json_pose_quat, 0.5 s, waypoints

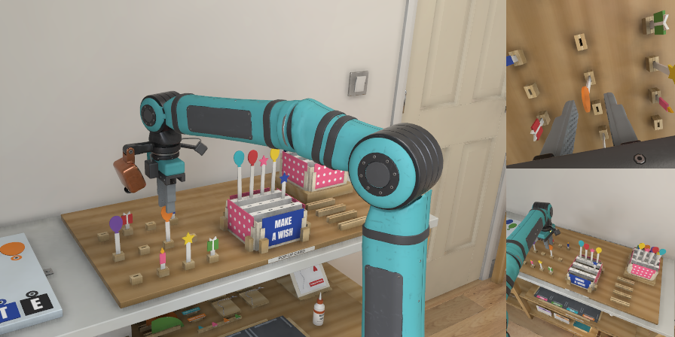R 660 -64 130, 0 -1 -100, -92 40 0, 32. Base. Camera -136 785 654, 51 -78 -35, -83 -56 4
{"arm": {"position": [0.660, -0.064, 0.130], "rotation": [0.003, 0.548, -0.836, 0.002], "gripper": 0.032}, "base": [0.000, 0.000, 0.000]}

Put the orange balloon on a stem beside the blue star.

{"arm": {"position": [0.659, -0.064, 0.116], "rotation": [0.000, 0.548, -0.836, 0.001]}, "base": [0.000, -0.001, 0.000]}
